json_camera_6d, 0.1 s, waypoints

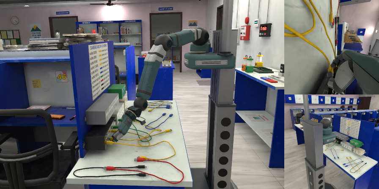R -151 228 1183, -71 66 22, -6 26 -96, 4, tips 18 33 107, 20 58 108, 6 45 62. Base. Camera 546, -3 -97 -24
{"arm": {"position": [-0.151, 0.228, 1.183], "rotation": [0.698, 0.701, 0.147, -0.057, 0.259, -0.964], "gripper": 0.004, "thumb": [0.018, 0.033, 0.107], "index": [0.020, 0.058, 0.108], "middle": [0.006, 0.045, 0.062]}, "base": [0.000, 0.000, 0.000]}

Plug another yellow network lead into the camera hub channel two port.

{"arm": {"position": [-0.154, 0.227, 1.183], "rotation": [0.694, 0.715, 0.085, -0.088, 0.201, -0.976], "gripper": 0.000, "thumb": [0.019, 0.050, 0.097], "index": [0.021, 0.041, 0.098], "middle": [0.007, 0.046, 0.062]}, "base": [0.000, 0.000, 0.000]}
